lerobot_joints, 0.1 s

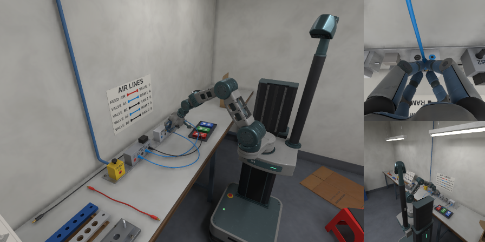R joints 16 85 32 98 -6 17 -52, 149 -597 116, -1 -56 -83, 70 -60 39, 11, tips 0 -11 161, 15 0 160, 0 18 158, -17 0 158. Torso joints 552. Base. Camera 1150 93 822, -76 -45 -47, -51 86 -1
{"j1.pos": 15.7, "j2.pos": 84.9, "j3.pos": 31.8, "j4.pos": 97.7, "j5.pos": -5.6, "j6.pos": 17.0, "j7.pos": -51.5, "grip.pos": 7, "thumb_x.pos": 0.0, "thumb_y.pos": -11.4, "thumb_z.pos": 160.6, "index_x.pos": 15.3, "index_y.pos": 0.0, "index_z.pos": 159.7, "middle_x.pos": 0.0, "middle_y.pos": 18.1, "middle_z.pos": 158.1, "ring_x.pos": -17.4, "ring_y.pos": 0.0, "ring_z.pos": 157.9, "t1.pos": 552.1, "forward.pos": 0.0, "left.pos": 0.0, "turn_left.pos": 0.0}

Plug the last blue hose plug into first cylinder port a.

{"j1.pos": 15.2, "j2.pos": 84.2, "j3.pos": 33.2, "j4.pos": 97.8, "j5.pos": -4.3, "j6.pos": 15.5, "j7.pos": -50.2, "grip.pos": 0, "thumb_x.pos": 0.0, "thumb_y.pos": 12.0, "thumb_z.pos": 147.3, "index_x.pos": -16.1, "index_y.pos": 0.0, "index_z.pos": 139.5, "middle_x.pos": 0.0, "middle_y.pos": 18.2, "middle_z.pos": 158.0, "ring_x.pos": -16.8, "ring_y.pos": 0.0, "ring_z.pos": 158.0, "t1.pos": 552.0, "forward.pos": 0.0, "left.pos": 0.0, "turn_left.pos": 0.0}
